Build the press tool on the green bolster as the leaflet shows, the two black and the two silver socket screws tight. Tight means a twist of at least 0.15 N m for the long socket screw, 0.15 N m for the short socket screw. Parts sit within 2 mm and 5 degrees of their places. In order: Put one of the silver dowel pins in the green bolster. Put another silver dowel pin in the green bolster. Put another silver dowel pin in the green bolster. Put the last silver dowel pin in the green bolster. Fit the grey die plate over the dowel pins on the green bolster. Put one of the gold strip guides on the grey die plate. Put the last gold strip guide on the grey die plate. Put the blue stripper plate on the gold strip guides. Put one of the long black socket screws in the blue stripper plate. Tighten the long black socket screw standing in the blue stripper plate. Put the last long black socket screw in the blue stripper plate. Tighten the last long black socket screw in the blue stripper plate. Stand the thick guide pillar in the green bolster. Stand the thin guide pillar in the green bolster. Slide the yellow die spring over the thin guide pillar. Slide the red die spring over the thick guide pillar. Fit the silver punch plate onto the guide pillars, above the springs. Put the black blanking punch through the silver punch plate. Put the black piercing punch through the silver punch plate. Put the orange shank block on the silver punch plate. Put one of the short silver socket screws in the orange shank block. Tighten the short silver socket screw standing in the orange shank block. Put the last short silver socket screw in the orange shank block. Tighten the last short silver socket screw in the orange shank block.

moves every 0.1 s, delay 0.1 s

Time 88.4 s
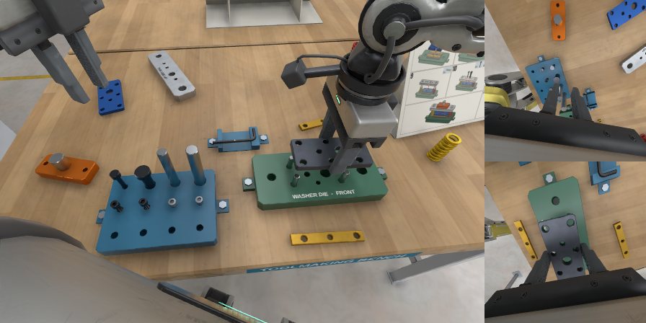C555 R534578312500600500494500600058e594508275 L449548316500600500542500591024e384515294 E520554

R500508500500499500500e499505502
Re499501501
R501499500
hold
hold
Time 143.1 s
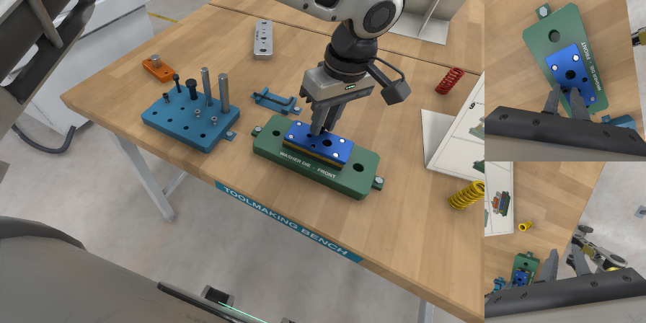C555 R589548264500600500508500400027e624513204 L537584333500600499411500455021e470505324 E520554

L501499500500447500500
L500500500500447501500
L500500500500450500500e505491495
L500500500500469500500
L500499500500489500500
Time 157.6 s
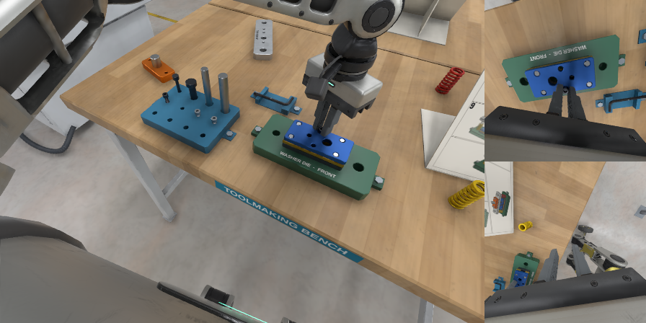C555 R589548264500600500508500400027e623513204 L537584332500600499452501588011e467512326 E520554

L499500501500556499500
L499501501501555500500
L499500501501555500500e498505501
L499500501501555500500
L499500501500555500500e499502500
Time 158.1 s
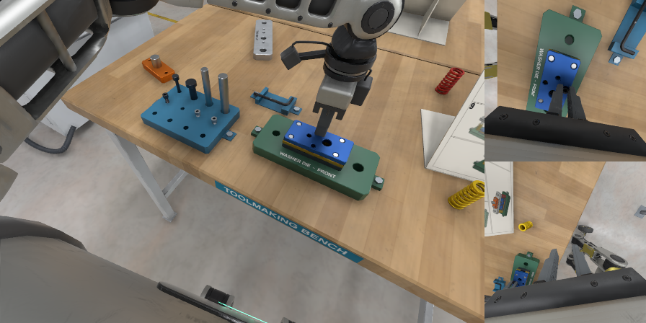C555 R589548264500600500508500400027e623513204 L537584332500600499561500579011e466516327 E520554

L499500501500555500500
L499500501501555500500
L499500501501555499500e498502501
L499501501501555499500
L499501501501555500500
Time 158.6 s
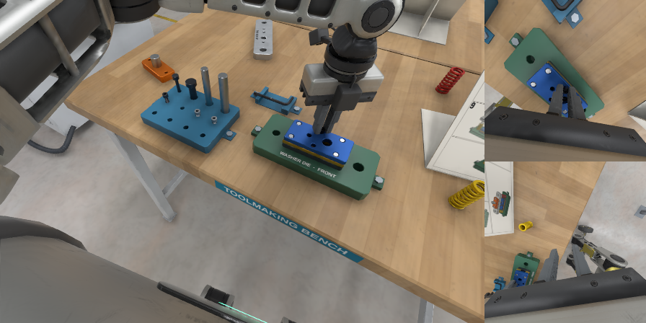C555 R589548264500600500508500400027e623513204 L537584332500600499600500498011e466517327 E520554

L499501501501556500500e500502500
L499501501500556500500
L499501501500555500500
L500501501501549500500
L500501501501521500500e500499500
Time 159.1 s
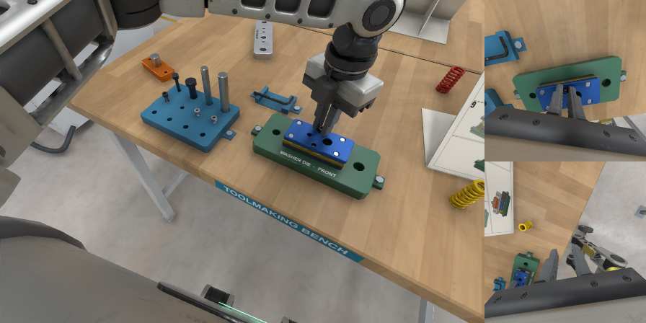C555 R589547264500600500508500400027e623513204 L537583332500600499550499413011e466519327 E520554

L500500501500489500510
L500500501500464500500
L500500501500450500500e500497500
L500500499500446500500
L500500499500445500500e501494499
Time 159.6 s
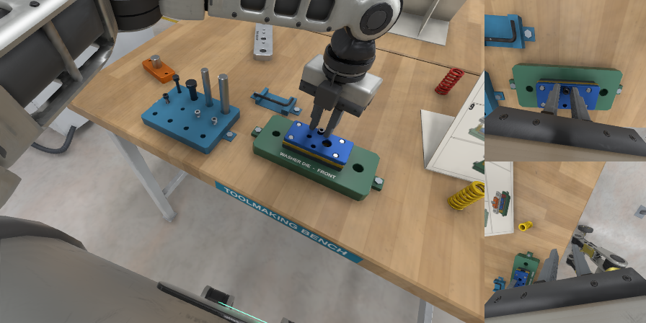C555 R589549264500600500508500400027e624514204 L537584333500600500582500443021e466520327 E520554

L500501499499445500500
L500500499499445501500
L500499500499445501500e502494499
L500500500500445500500
L500500500500445500500
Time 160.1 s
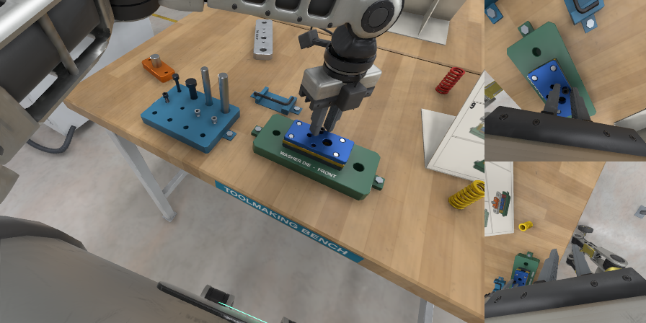C555 R589548264500600500508500400027e624513204 L537584333500600499591500542021e466517327 E520554

L500500500499445501500e501496499
L500500500499445501500
L500500500500445501500e502495499
L500500500500445500500
L500500500500445500500e501491498
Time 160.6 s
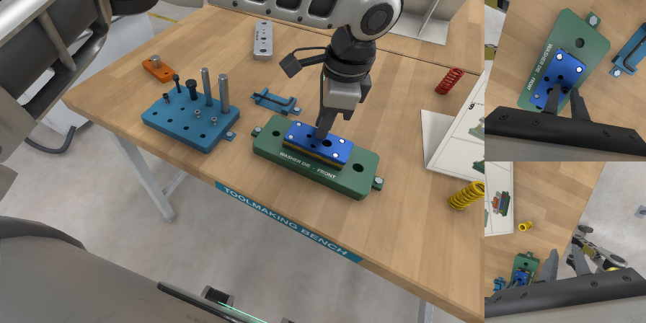C555 R589548264500600500508500400027e624514204 L537584333500600499510501599021e467515327 E520554

L500500500500445500500
L501499500500445500500
L500500500499445500500e502496499
L500500500499445500500
L500500500499445501500e503492497
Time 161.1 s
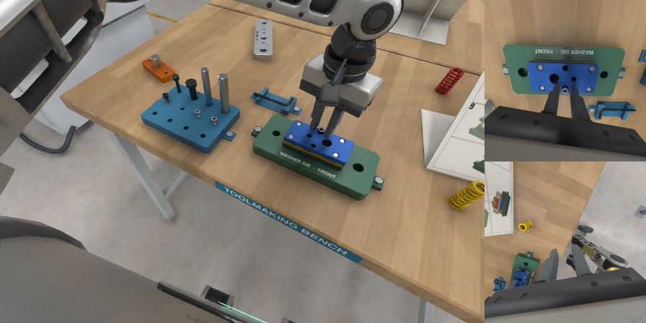C555 R589548264500600500508500400027e624513204 L537584333501600500419501559021e467511326 E520554

L500500500499445501500
L500500500500445500500
L500499500500445500500e501490497
L499500500500444500500
L500500500500445501500
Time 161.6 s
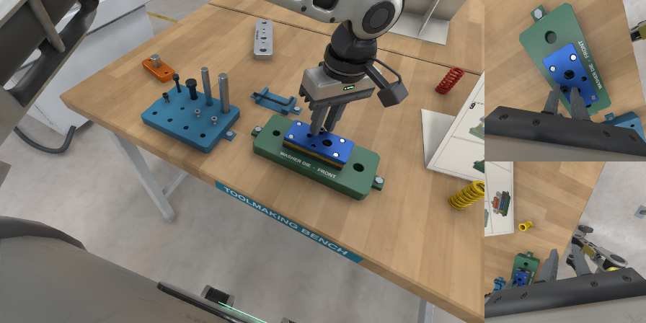C555 R589548264500600500508500400027e624513204 L537584333500600500408500461021e469507324 E520554

L500500499499445501500e505492496
L500500500500449500500
L501499501500468500500
L500500500500489500500
hold
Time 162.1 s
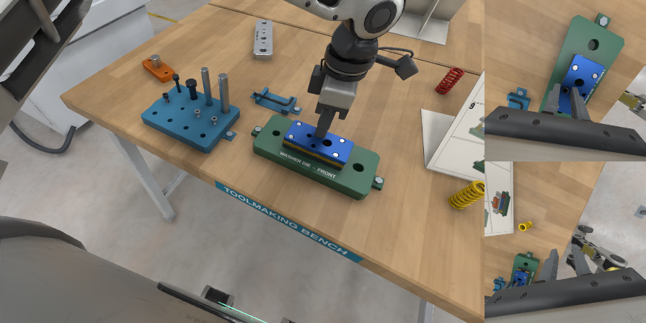C555 R589548264500600500508500400027e624513204 L537584333500600499465499406021e471503323 E520554

L500500500500500500500
hold
L500500500500503500479
L500500500500520500500
L500500501500537499500e498504502
L500500501500545499500
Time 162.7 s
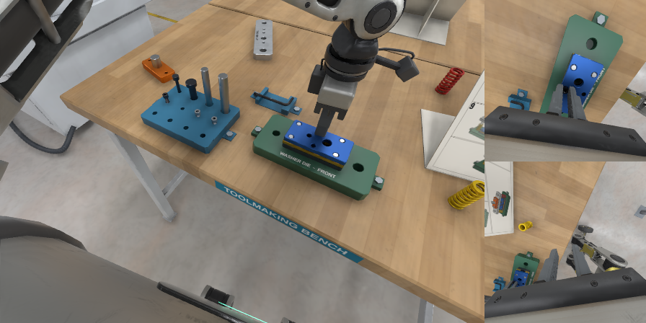C555 R589548264500600500508500400027e624513204 L537584333500600499454499411011e470504323 E520554

L500500501501544500500
L500500501501533500500
L500500501500522500500
L500500501500516500500
L500500501500515500500
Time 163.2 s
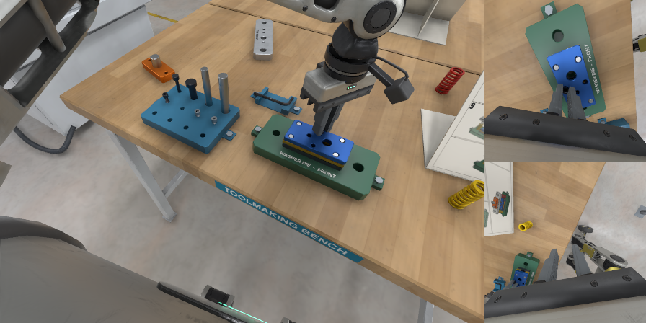C555 R589548264500600500508500400027e624513204 L537584333500600499408500460011e469507324 E520554

L500500501500515500500e499499500
L500500501501515500500
L500500501501515500500
L500500501500515500500
L500500501500515500500
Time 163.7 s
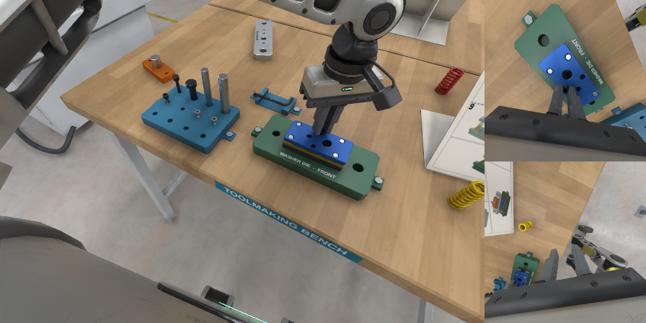C555 R589548264500600500508500400027e624513204 L537584333500600500401500488011e469508325 E520554

L500500501500515499500
L500500501500515499500
L500500501500517500500
L500500501501528500500e500501500
L500500501501537500500
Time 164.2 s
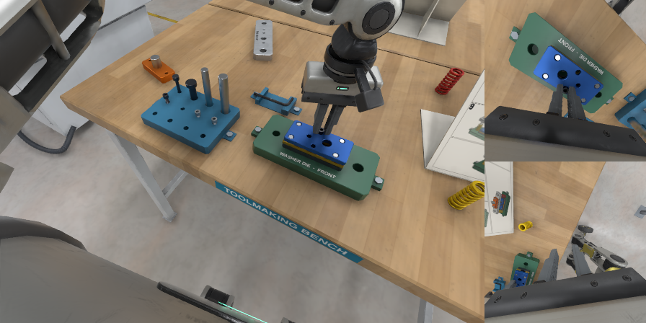C555 R589548264500600500508500400027e624513204 L537584333500600499402500518011e468510325 E520554

L499500501500532500500
L499500501500522500500
L499500501500516500500
L499500501501515500500
L499500501501515500500e500499500
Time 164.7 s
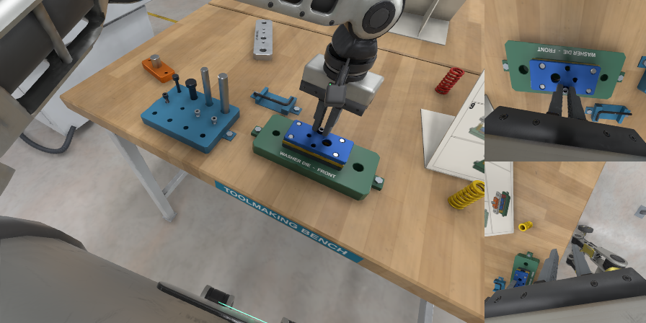C555 R589548264500600500508500400027e623513204 L537584333500600499423501564011e467512326 E520554

L499500501500516500500
L499500501500523500500
L499500501500528500500
L499500501501523500500e500500500
L499500501501515500500
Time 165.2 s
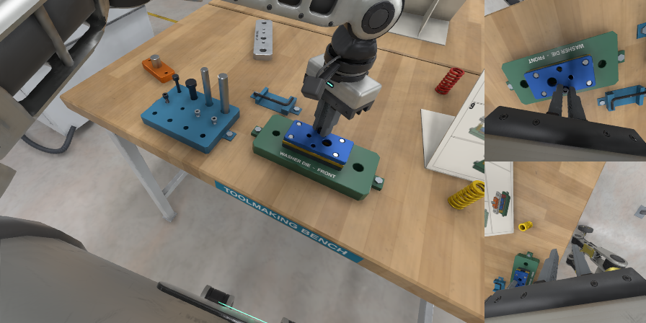C555 R589548264500600500508500400027e623513204 L537584332500600499457501590011e467513326 E520554

L499500501500511500500
L499500501500511500500
L499500501500511500500
L499500501501510500500
L499500501501510500500
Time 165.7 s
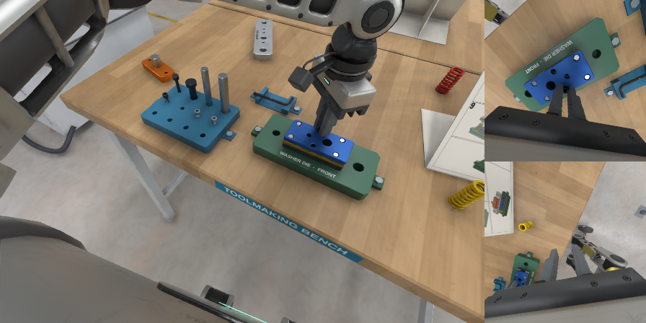C555 R589548264500600500508500400027e623513204 L537584332501600499479501598011e467513326 E520554

L499500501500511501500
L499500501500511501500
L499500501500510500500
L499500501500510500500
L499500501501512500500e500498500
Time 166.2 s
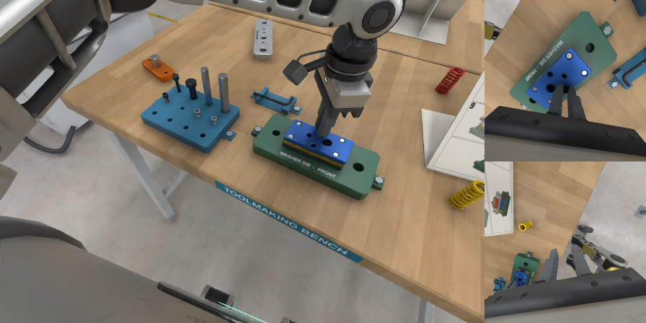C555 R589548264500600500508500400027e623513204 L537584332500600499497501600011e467514327 E520554

L499500501501520500500
L499500501501528500500
L499500501500532500500
L499500501500532500500e500500500
L500500500500500500500
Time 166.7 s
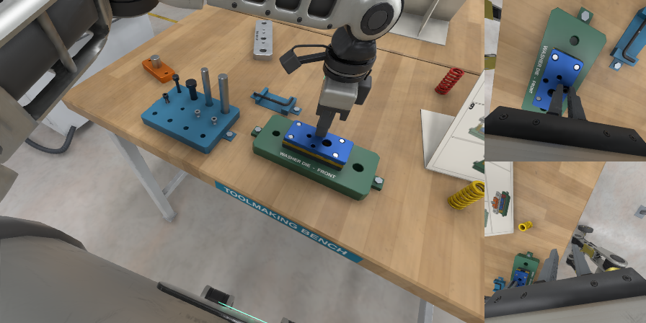C555 R589548264500600500508500400027e623513204 L537584332500600499539500592011e466516327 E520554

hold
hold
hold
hold
L500500500500502500500
L500500500500511500500
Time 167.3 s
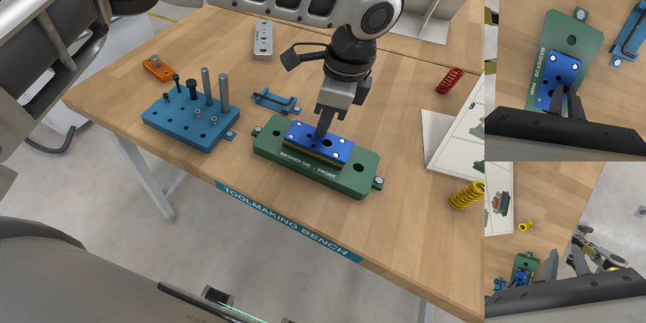C555 R589548264500600500508500400027e624513204 L537584332500600499539500592011e466515327 E520554

L500500500500521500500
L500500500500527500500
L500500500500526500500
L500500500500516500500
hold
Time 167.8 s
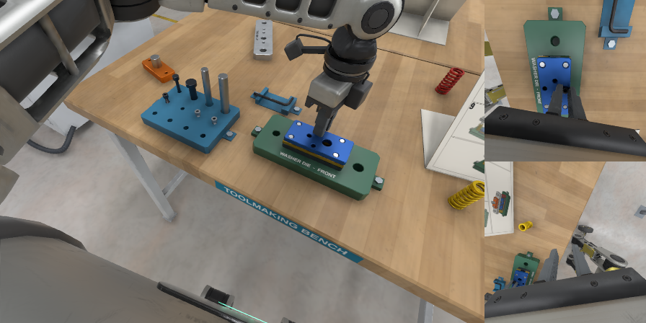C555 R589548264500600500508500400027e624513204 L537584332500600499571501571012e466517327 E520554

hold
L500500500500501499510
L500500500500501499509
L500500500500500500500
hold
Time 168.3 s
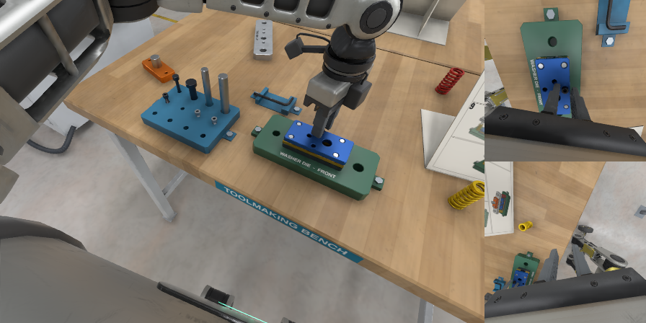C555 R589548264500600500508500400027e624513204 L537584332501600499572500569021e466517327 E520554

hold
hold
L499485500500497500500
L497468501500493500503
L488456505500488500500
L477453509500484500500e477472499
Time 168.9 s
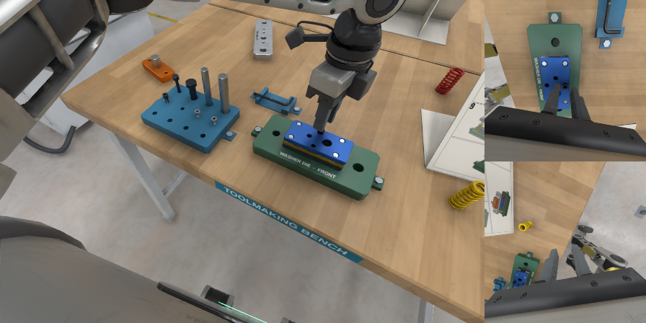C555 R589548264500600500508500400027e623513204 L537577333501600499569500573024e465514327 E520554

L463460514500481500500
L452473518500479501503
L446486520500478501500
L444495521500478500500e450497497
L442500522500477500500e450499494
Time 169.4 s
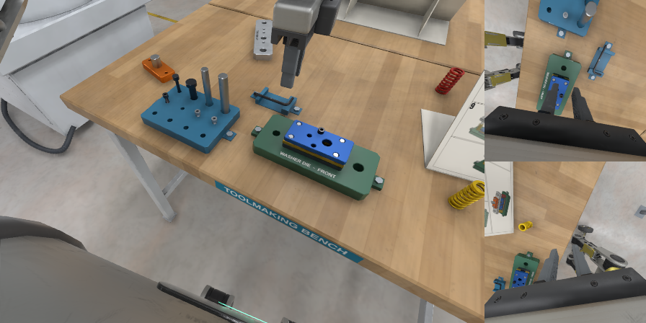C555 R589548264500600500508500400027e624513204 L513559342501600500534499594027e439504326 E520554

L442500522499476501500e453502491
L443500522499476501500e457504489
L443501521500476501500e459505487
L443501522500476501500e463506486
L443505522500477501500e466508485
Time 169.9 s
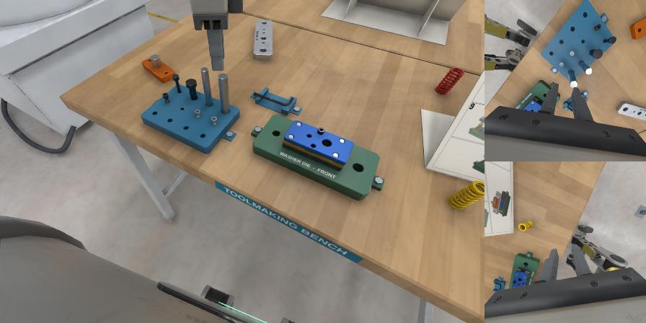C555 R589548264500600500508500400027e624513204 L484559352501600500494500600027e419506322 E520554

L446514521500478500500e469511485
L450525518500479500500e474514487
L462538514500480501500e483515492
L474547510500482501500
L486544505500486501500
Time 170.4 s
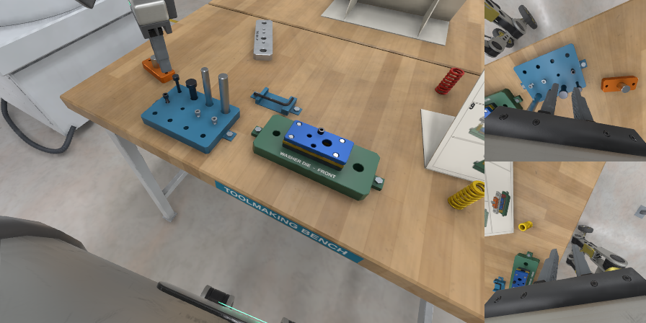C555 R589548264500600500508500400027e624513204 L457570363500600500454500589027e404512315 E520554

L494536502500490500500
L499526501501495500500
L500519500
L500511500500500500500
L500504500
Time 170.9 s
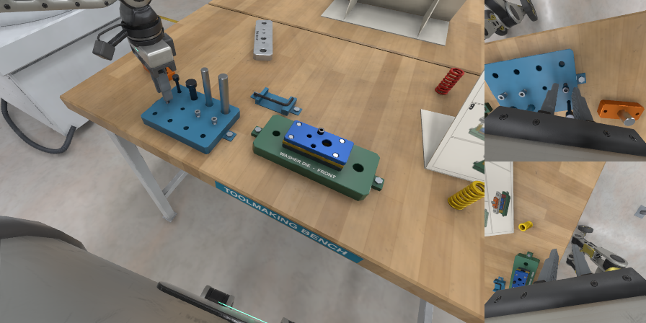C555 R589548264500600500508500400027e624513204 L453588364500600500441500581027e403518315 E520554

L501501500
hold
hold
hold
L500499500500500500473
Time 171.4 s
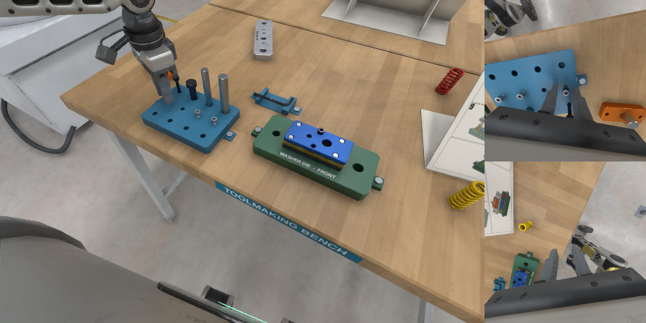C555 R589548264500600500508500400027e624513204 L453590364500600500441500580027e403519315 E520554

hold
hold
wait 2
L500487501
L501474500501498500500
L511466494500489500500
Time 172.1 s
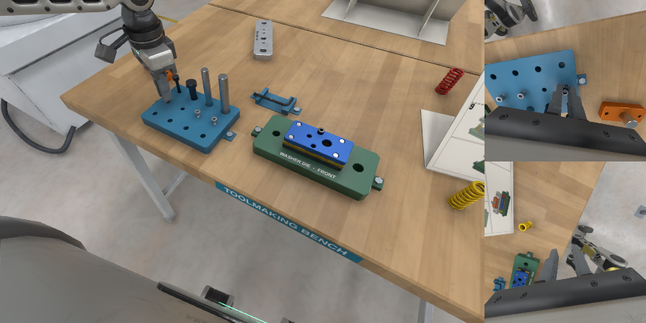C555 R589548264500600500508500400027e624513204 L453587364500600500441500580013e403518315 E520554

L523466488500479500500e508483503
L538475481500472500500
L549486475500468500500
L553492473499464500500
L553492473499462500500e532486514
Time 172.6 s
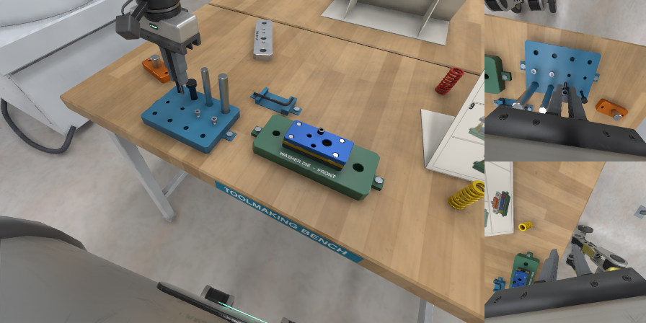C555 R589548264500600500508500400027e624513204 L469573357500600501414499551013e408511318 E520554

L553493473500460499500e536484513
L553492473500459499500e537485511
L553492473500459499500e542487510
L553492473500460500500e545487507
L553492473500460500500e548487504
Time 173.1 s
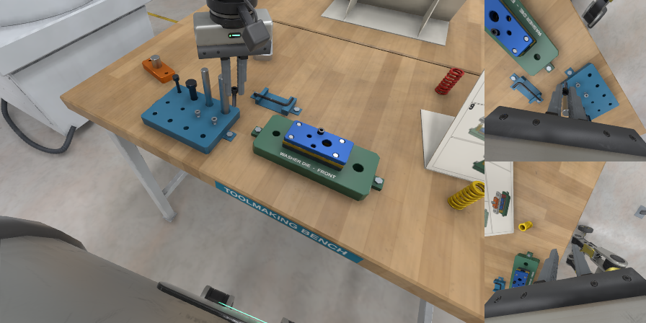C555 R589548264500600500508500400027e624513204 L500568340499600500404499472013e434502325 E520554

L553492473500461499500e549486500
L553493473500464499500
L550497474500468499500
L537509481500474499500
L522520489500481499500
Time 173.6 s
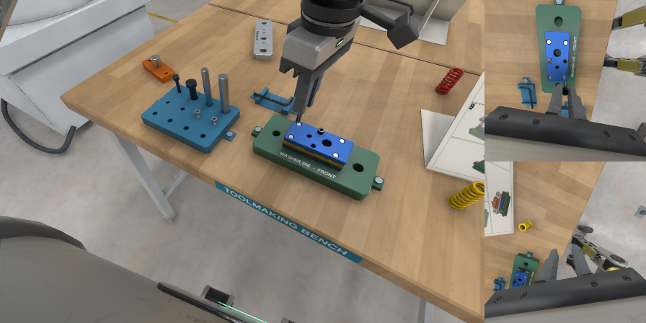C555 R589548264500600500508500400027e623513204 L526565327499600500438499422013e456497324 E520554

L509523496500489499500
L502519499
L500511499
L500504500500500500500
hold
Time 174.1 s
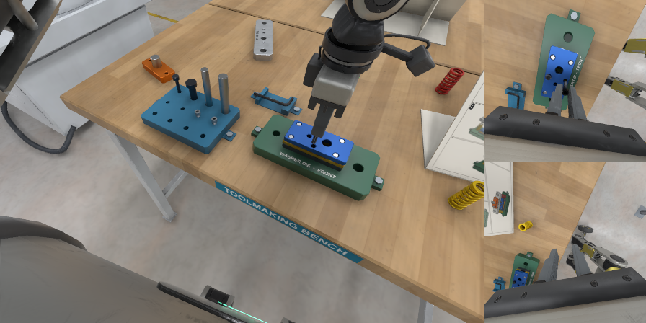C555 R589548264500600500508500400027e624513204 L532575324500600500454500411013e462501324 E520554

hold
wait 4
L502501500
L502503500
L501504500
L500505500
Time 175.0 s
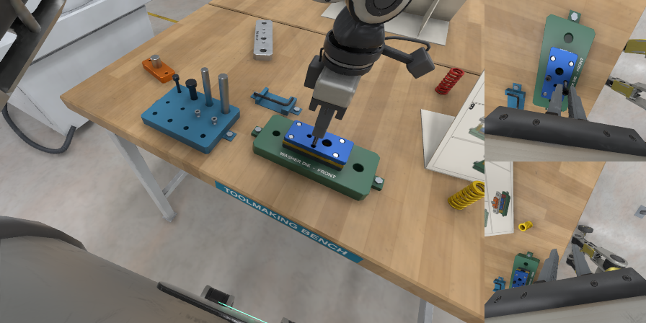C555 R589548264500600500508500400027e624513204 L533576324500600500454500411013e463502324 E520554

L500506500
L500506499
L500505500
L499505500
L499506500
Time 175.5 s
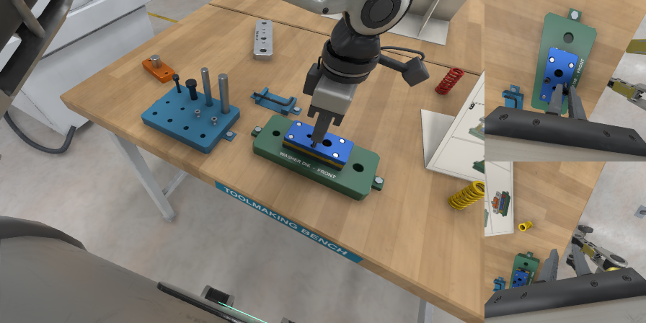C555 R589548264500600500508500400027e624513204 L533578324500600500454500411013e464503325 E520554

L500506500
L500505500
L500505500
L500506500
L500506500
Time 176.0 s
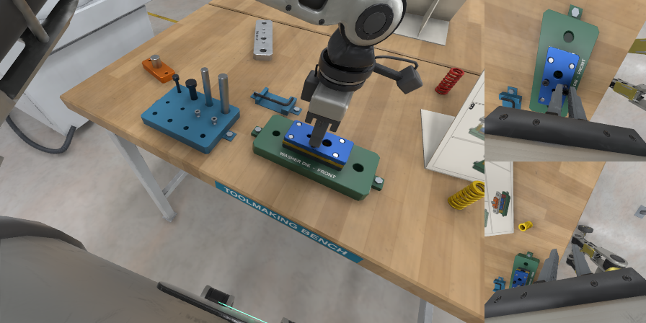C555 R589548264500600500508500400027e624513204 L532581324500600500454500411013e464505325 E520554

L500505500
L500504500
hold
hold
hold
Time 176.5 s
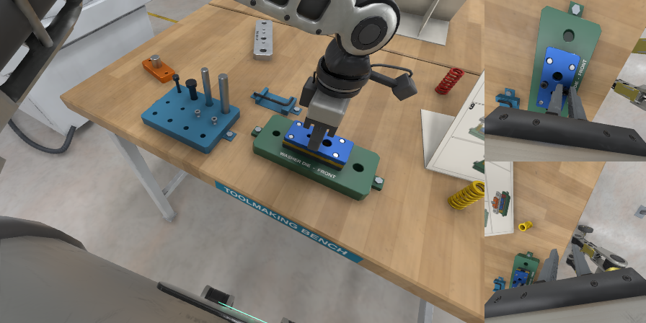C555 R589548264500600500508500400027e624513204 L532584324500600500454500411013e464506325 E520554

L500500500500522500500
L500500500500545500500
L500500500500553500500e497506502
L500500500500553500500
L500500501500554500500
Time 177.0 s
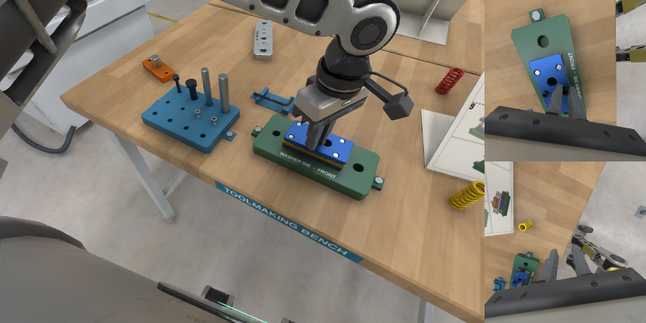C555 R589548264500600500508500400027e624513204 L532584324500600500410500456012e463508326 E520554

L500500501499554500500e498507502
L500500501500553500500
L500500501500553500500e498504501
L500500501500554500500
L500500501500554500500
